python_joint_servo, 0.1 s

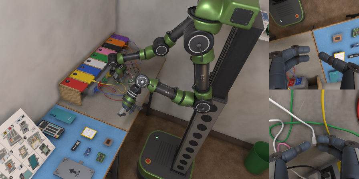R joints -22 32 41 -23 -108 -28, 551 -90 15, 3 -7 -100, 63 78 -3, 14, tips 0 -16 129, 12 15 131, -12 14 130. L joints 12 -26 133 -33 -81 -123, 328 332 162, 8 1 -100, 34 94 3, 18, tips 0 18 129, 12 -17 131, -12 -17 131. Torso joints 788. Base. Camera 76 1048 1063, 22 -70 -68, -92 -37 9
right.servo_j([-0.376, 0.553, 0.723, -0.402, -1.893, -0.497])
right.gripper.move(0.014)
right.move_thumb(0.000, -0.016, 0.129)
right.move_index(0.012, 0.015, 0.131)
right.move_middle(-0.012, 0.014, 0.130)
left.servo_j([0.205, -0.452, 2.325, -0.578, -1.410, -2.145])
left.gripper.move(0.018)
left.move_thumb(0.000, 0.018, 0.129)
left.move_index(0.012, -0.017, 0.131)
left.move_middle(-0.012, -0.017, 0.131)
torso.move(0.788)
base.move(0.000, 0.000, 0.000)

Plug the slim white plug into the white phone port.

right.servo_j([-0.358, 0.462, 0.898, -0.376, -1.889, -0.532])
right.move_middle(-0.012, 0.016, 0.131)
left.servo_j([0.204, -0.452, 2.326, -0.579, -1.410, -2.145])
left.move_middle(-0.012, -0.018, 0.131)
